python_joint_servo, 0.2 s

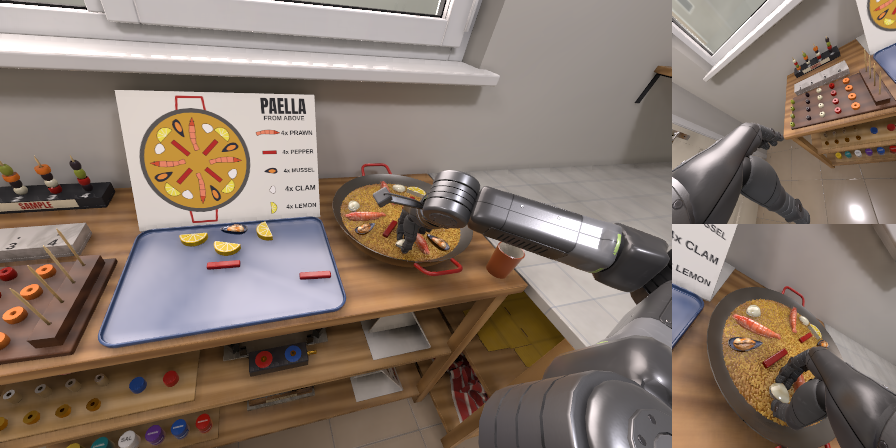R joints 115 101 -108 126 51 -79 74, 379 -500 48, 0 0 -100, 71 -71 0, 21, tips 15 28 124, 24 64 125, 7 64 125, -10 42 56, -22 42 51. L joints 75 76 -26 112 80 -98 28, 443 399 241, 0 0 -100, -100 0 0, 96, tips 15 12 123, 21 -106 124, 4 -106 125, -13 -107 122, -28 -104 102. Torso joints 189. Base. Head -39 34. Camera 138 -56 481, 56 -52 -65, -62 -78 10
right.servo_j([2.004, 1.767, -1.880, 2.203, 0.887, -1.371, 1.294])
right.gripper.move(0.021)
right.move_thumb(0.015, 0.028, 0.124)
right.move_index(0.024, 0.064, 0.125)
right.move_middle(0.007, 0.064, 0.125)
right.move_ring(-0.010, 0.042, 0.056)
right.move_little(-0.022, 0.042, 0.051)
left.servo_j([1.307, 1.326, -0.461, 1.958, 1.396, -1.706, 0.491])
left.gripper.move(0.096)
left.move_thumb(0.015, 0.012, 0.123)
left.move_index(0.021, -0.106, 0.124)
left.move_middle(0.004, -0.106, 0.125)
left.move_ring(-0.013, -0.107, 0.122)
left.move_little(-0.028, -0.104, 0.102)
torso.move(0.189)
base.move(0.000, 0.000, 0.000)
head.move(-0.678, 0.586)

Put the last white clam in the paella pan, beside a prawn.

right.servo_j([1.997, 1.766, -1.886, 2.202, 0.878, -1.361, 1.301])
right.gripper.move(0.019)
right.move_thumb(0.015, 0.029, 0.124)
right.move_ring(-0.011, 0.042, 0.056)
head.move(-0.675, 0.586)
